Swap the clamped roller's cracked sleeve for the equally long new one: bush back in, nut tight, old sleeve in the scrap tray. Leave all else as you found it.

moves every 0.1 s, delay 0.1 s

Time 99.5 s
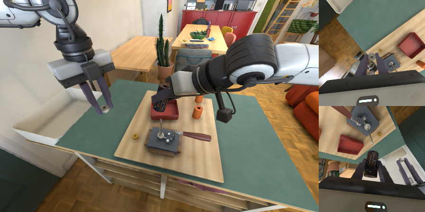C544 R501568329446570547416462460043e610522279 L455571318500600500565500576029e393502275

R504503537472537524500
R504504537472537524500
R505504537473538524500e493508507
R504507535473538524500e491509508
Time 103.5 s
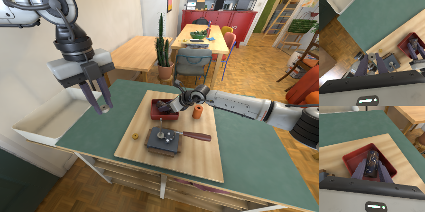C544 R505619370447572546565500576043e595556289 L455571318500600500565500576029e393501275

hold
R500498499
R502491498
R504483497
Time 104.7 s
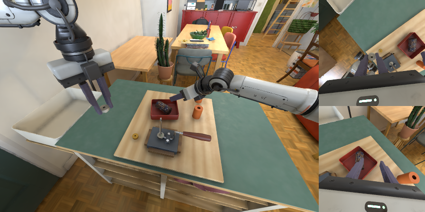C544 R529598371463571560585500552071e610546281 L455571318500600500565500576029e393501275

R553499512501525500500
R552498512501524500505
R547498511500521500500
R540499509500518500500
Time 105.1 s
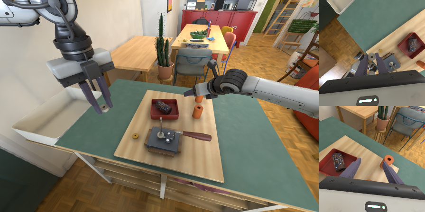C544 R551597377486570570598500520085e614545277 L455570318500600500565500576029e393501275

R531499506501513500500
R522499504501508500500
R515499503500504500500
R511500503
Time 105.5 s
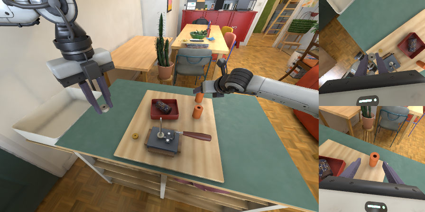C544 R561596379495569572600501506085e616546276 L455570318500600500565500576029e393501275

hold
R501500500
R500500500
hold
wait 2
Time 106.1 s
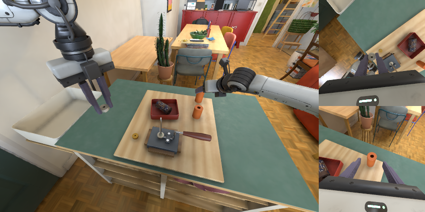C544 R563596379496570572600500505085e616546275 L455570318500600500565500576029e393501275

hold
R499508506500500500494
R498516513500500500485
R498521518e487506511
R498521520
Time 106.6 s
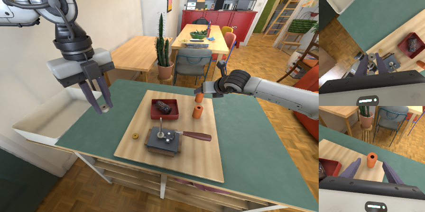C544 R562601383496570571600500505081e614547277 L455570318500600500565500576029e393501275

R499518518
R499517515
R499512512
R499508509
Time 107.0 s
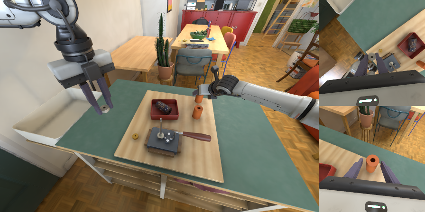C544 R562609391496570571600500506070e608551281 L455571318500600500565500576029e393502275

R500504504
hold
hold
R500500500500500500465
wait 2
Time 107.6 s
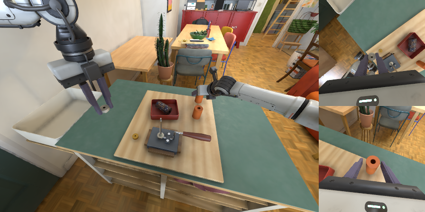C544 R562611392496570572600500505070e606552283 L455571318500600500565500576029e393502275

hold
hold
R500500500
hold
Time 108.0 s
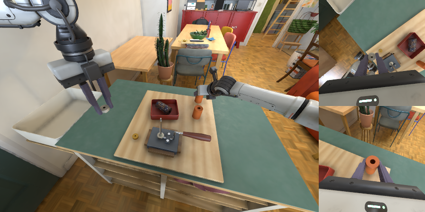C544 R562611392496570572600500506043e606552283 L455571318500600500565500576029e393502275

hold
R500492500
R500482500
R499473499
R496469496500499500500
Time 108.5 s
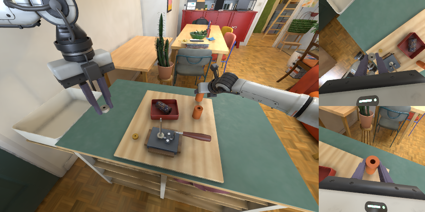C544 R562605392496570572600500506043e607550283 L455571318500600500565500576029e393502275

R489464488500497500500
R481462479500494500500e510480495
R474466471500493500500 Le501498499
R468473465500493500500
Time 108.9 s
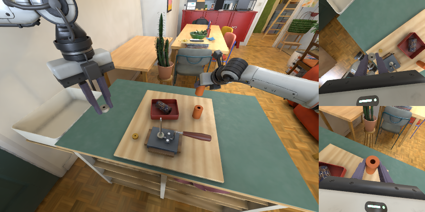C544 R554589383491570571599500513043e611541280 L455571318500600500565500576029e393501275

R466476462500492500500
R466479461500492500500
R465479461500492500500
R464479461499492500500
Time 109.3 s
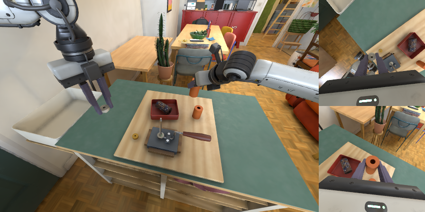C544 R541581369484569570597500523043e614539278 L455571318500600500565500576029e393501275

R464478462499492500500
R464479461500492500500
R464479461500493500500
R465481460499493500500e489486508
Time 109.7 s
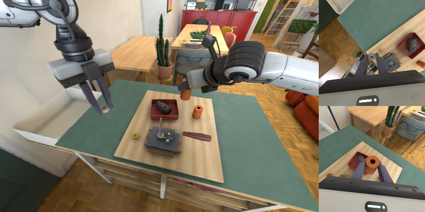C544 R526571351476569568594499534043e612535279 L455571318500600500565500576029e393501275

R464485460500492501500e488487508
R464491459500492501500e484490510
R466497462e481491513
R471501467
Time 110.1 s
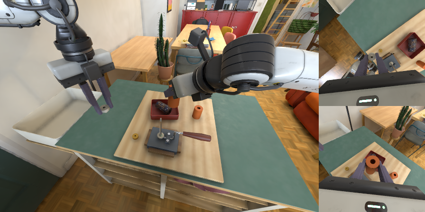C544 R509566332468569565590500544043e604529285 L455571318500600500565500576029e393501275

R478503474
R484503481
R489503487
R492502491
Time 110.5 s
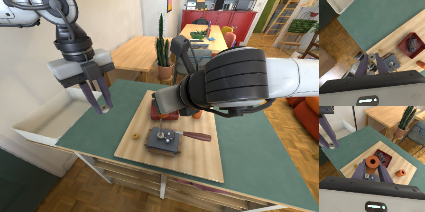C544 R501567323468569565590500544043e597527289 L455571318500600500565500576029e393501275

R496500495
hold
R500500500
hold
hold
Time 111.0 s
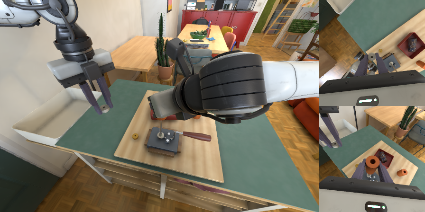C544 R500567322468570564590500544043e595527290 L455571318500600500565500576029e393501275

hold
R500505500
R499511500
R499514500
R500515500
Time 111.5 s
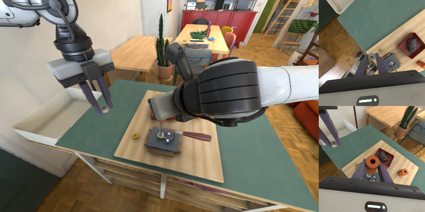C544 R500570322468570565590500544043e595529290 L455571318500600500565500576029e393501275

R500518500
R500521500
R500526500
R501530500e501516501
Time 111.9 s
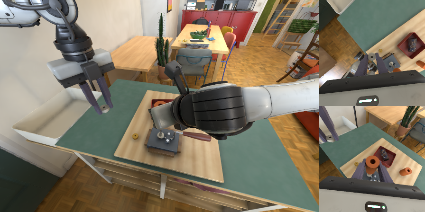C544 R500579322468569565590500544043e595536291 L455571318500600500565500576029e393501275

R501530500e501515499
R500526499500499499500
R500522500
R500519500500500500500
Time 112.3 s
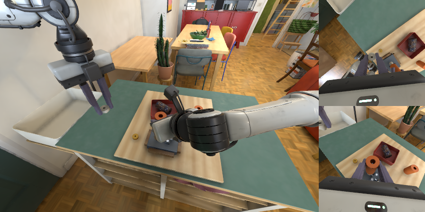C544 R500592322468570564590499545043e595543291 L455571318500600500565500576029e393501275

R500515500
R500511500
R500509499
R500509500
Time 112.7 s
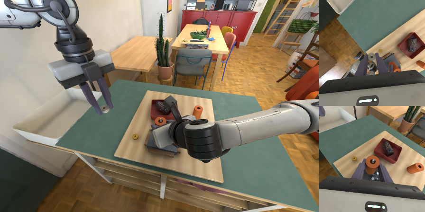C544 R500598322469570564590500544043e595547291 L455571318500600500565500576029e393501275

hold
R500503500
hold
hold
R500500500
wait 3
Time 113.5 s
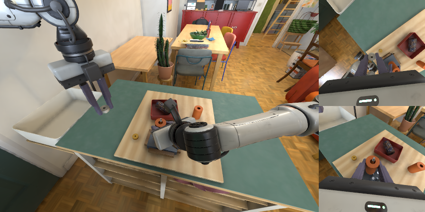C544 R500599322468570564590500544043e595547290 L455571318500600500565500576029e393501275

R500500500500500500523
hold
hold
L500500499
hold
L500500500
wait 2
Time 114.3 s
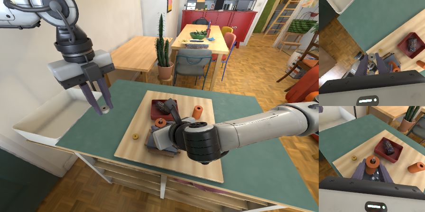C544 R500599322468570564590500544046e595547290 L455571318500600500565500576029e393501275

hold
hold
R501498498
R504494493
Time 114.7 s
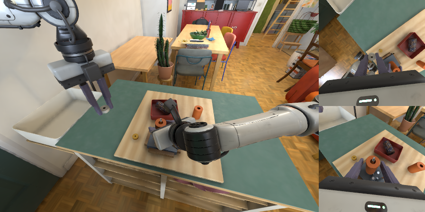C544 R500599322468570564590500544066e595547290 L455571318500600500565500576029e393501275

R506489488 L504500500
R508484484 L515500500
R513480485 L526500500
R522475491499500500500 L533500500
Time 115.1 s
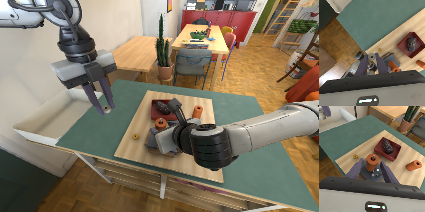C544 R503594316468570564590500544066e599544289 L459571318500600500565500576029e398500278

R531474500 L538500500
R536476512499500499500e541480470 L545500500e516497510
R539480521e541483465 L550500500e541491516
R539482525 L552500500
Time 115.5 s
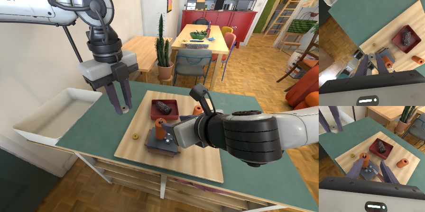C544 R515584317469570564590500544066e611537281 L474571318500600500565499576029e407498283

R540484527499500500500 L551501501
R540484527 L545505500
R538484526 L535508500
R535485524 L523511500
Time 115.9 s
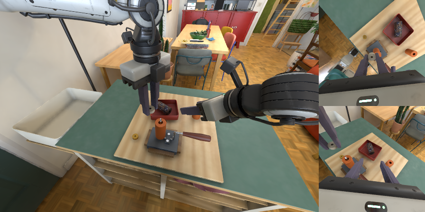C544 R534576330469571563590500544066e627534262 L497573318499600500565501576029e430496291

R531487521 L512513500
R524490517 L505513501
R518492513 L501510500
R515494510e503495493
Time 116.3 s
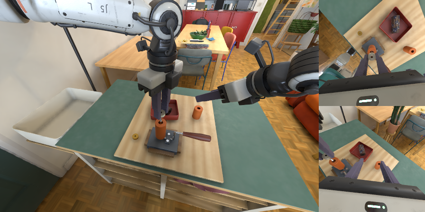C544 R546570338469571563590500545066e630534256 L502578318500600500565500576029e433498292

R511496507e502495495 L499501500
R505498503e501499498
hold
hold
